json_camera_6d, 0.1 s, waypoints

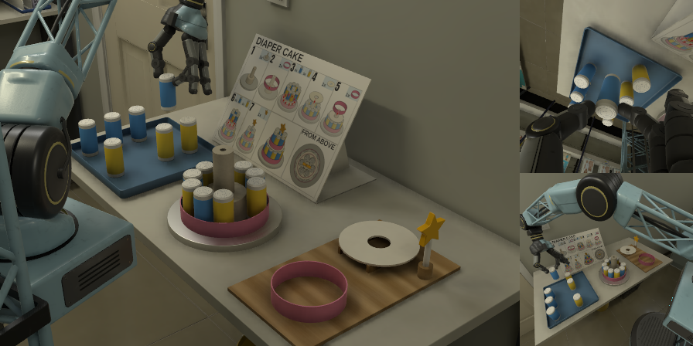R -228 -249 1834, -33 92 23, 83 39 -39, 34, tips 0 -30 176, 30 103 173, 0 27 178, -30 99 174. Base. Camera 839, 0 -88 -47
{"arm": {"position": [-0.228, -0.249, 1.834], "rotation": [0.450, -0.060, 0.891, 0.831, 0.392, -0.393], "gripper": 0.034, "thumb": [0.000, -0.030, 0.176], "index": [0.030, 0.103, 0.173], "middle": [0.000, 0.027, 0.178], "ring": [-0.030, 0.099, 0.174]}, "base": [0.000, 0.000, 0.000]}

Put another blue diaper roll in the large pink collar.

{"arm": {"position": [-0.207, -0.269, 1.765], "rotation": [0.512, -0.040, 0.858, 0.789, 0.418, -0.451], "gripper": 0.019, "thumb": [0.000, -0.024, 0.175], "index": [0.030, 0.109, 0.170], "middle": [0.000, 0.019, 0.176], "ring": [-0.030, 0.095, 0.176]}, "base": [0.000, 0.000, 0.000]}
